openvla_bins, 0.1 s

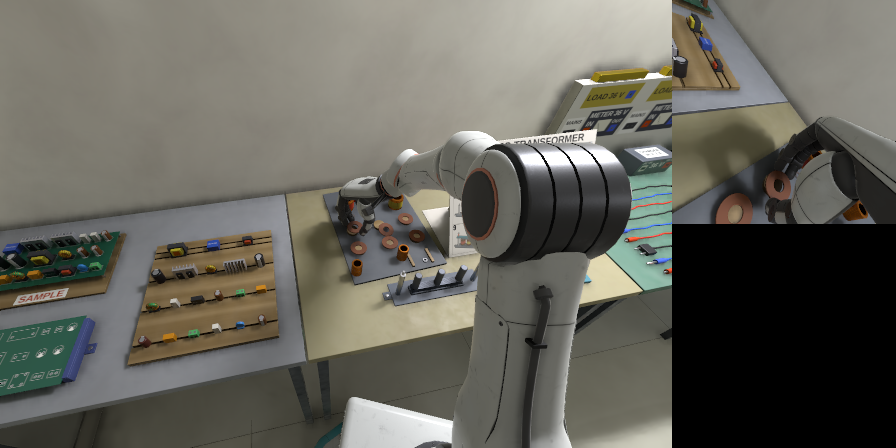R 58 1 913, 0 68 73, -67 -54 51, 39, tips 21 35 177, 34 96 178, 9 96 178, -14 58 82, -30 58 74. Base. Camera 711, 0 -68 -73

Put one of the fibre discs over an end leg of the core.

141 129 117 128 128 128 47 128 128 128 128 128 128 128 128 128 128 128 128 128 128 128 128 128 128
